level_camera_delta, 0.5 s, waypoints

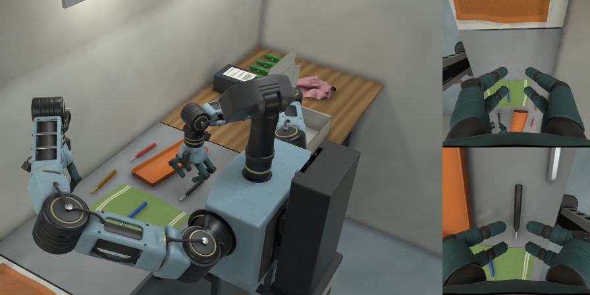R -14 1110 1421, -1 100 0, 88 1 -48, 26, tips 19 -21 109, 19 21 109, -19 21 109, -19 -21 109. L -336 932 1125, 1 100 0, -85 0 53, 27, tips 19 22 131, 19 -22 131, -19 -22 131, -19 22 131. Base. Camera 1162, 4 57 82, 100 -7 0

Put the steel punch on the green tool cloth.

R608520576500495499501t500500500i500501500m500501500r500500500 L500500500500500500500t500499500i500500500m500500500r500501500 B500500500
